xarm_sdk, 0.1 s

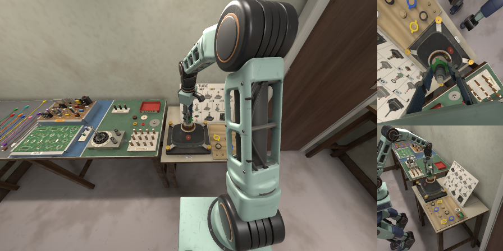R 520 138 232, 0 0 -100, -90 43 0, 45. Base. Camera -2 135 752, 66 0 -75, 0 -100 0
arm.set_servo_cartesian([520.5, 137.5, 232.3, -180.0, 0.1, -115.4])
arm.set_gripper_position(277)
base.move(0.0, 0.0, 0.0)

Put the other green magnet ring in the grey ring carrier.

arm.set_servo_cartesian([520.5, 137.5, 232.4, -180.0, 0.1, -115.4])
arm.set_gripper_position(340)
base.move(-0.2, 0.0, 0.0)
